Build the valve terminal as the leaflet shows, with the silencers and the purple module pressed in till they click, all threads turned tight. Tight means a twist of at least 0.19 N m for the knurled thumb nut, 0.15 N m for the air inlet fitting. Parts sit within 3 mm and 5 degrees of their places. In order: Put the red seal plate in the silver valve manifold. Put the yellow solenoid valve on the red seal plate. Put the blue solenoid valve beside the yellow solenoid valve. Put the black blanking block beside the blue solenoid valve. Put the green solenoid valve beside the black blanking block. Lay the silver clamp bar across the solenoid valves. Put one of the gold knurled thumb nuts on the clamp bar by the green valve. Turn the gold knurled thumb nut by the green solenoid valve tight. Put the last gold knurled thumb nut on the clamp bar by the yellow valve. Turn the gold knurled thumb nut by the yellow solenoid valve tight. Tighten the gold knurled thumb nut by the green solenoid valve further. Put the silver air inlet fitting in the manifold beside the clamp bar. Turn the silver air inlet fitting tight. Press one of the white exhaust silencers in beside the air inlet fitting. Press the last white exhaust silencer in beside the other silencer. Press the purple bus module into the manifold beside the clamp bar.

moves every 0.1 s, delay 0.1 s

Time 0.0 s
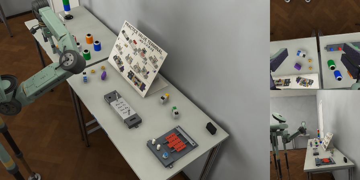C546 R385716542500600500452500588120e432685471

hold
B501499500
B503496500
B505491500
B508485500
B511481500
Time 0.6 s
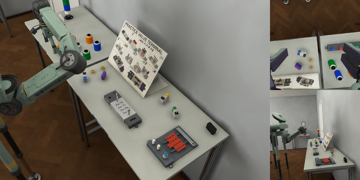C546 R387716541500600500452500588120e434685470

B513477499
B515473499
B518469500
B520465500
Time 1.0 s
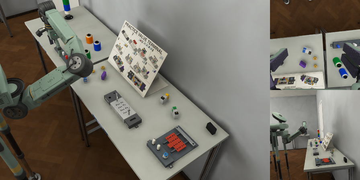C546 R396716535500600500452500588120e443685464

B522462499
B523460499
B524458500
B525456500
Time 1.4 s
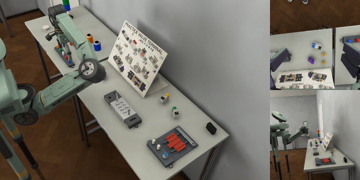C546 R411716526500600500452500588120e458685455

B525455499
B526455499
B526455499
B526455500
